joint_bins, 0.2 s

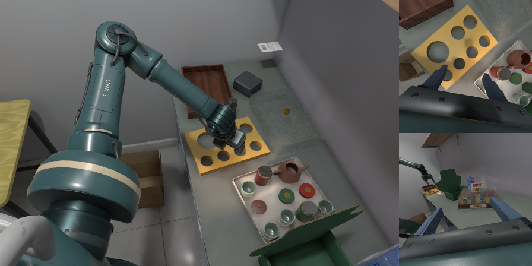R joints 0 40 28 88 -58 90 -78, 419 -377 866, 42 90 -7, 91 -42 8, 110. L joints 20 109 -44 122 -111 60 93, 329 519 797, 19 32 -93, 86 -50 1, 82. Torso joints 268. Base. Camera 251 25 1479, -2 61 -79, 100 7 2

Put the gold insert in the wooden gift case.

128 128 128 128 128 128 128 255 127 126 127 119 133 128 128 190 128 128 128 128
